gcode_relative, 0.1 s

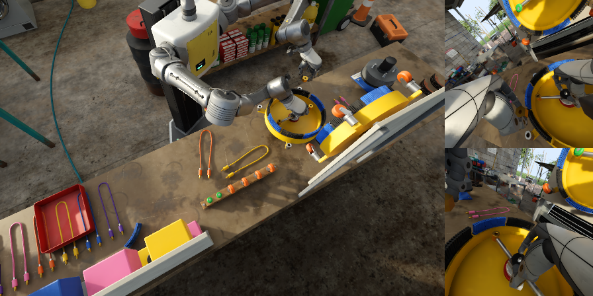R 646 87 104, 0 29 -96, 100 9 2, 15, tips 16 29 123, 18 72 124, 7 48 68, -11 47 60. L 596 203 217, 0 0 -100, -99 -17 0, 10, tips 16 -32 134, 17 -68 135, 7 -48 68, -11 -47 60. Base. Camera 738 -670 1024, -26 36 -90, 80 60 0

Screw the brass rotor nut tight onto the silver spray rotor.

T1 G91 G1 X-0.2 Y-0.1 Z-2.3 A0.0 B0.0 C0.0 S0.0
T2 G91 G1 X0.0 Y0.0 Z0.0 A0.0 B0.0 C0.0 S0.0
